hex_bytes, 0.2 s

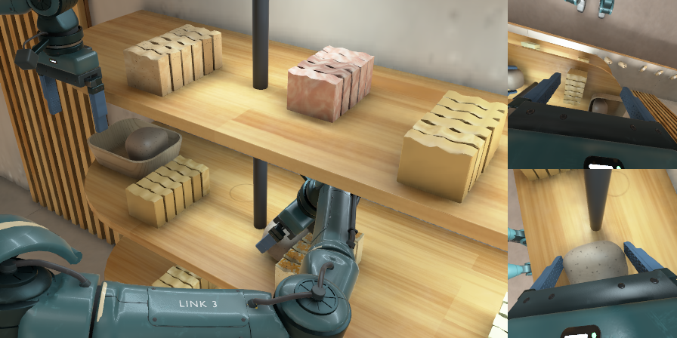R 52 647 801, -38 81 44, 65 -11 76, 110. L -309 431 845, 0 100 0, -82 0 57, 110. Camera 1653, 0 54 84, 100 0 0

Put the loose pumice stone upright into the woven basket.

7A580983185A7617F3000800800800800800800000
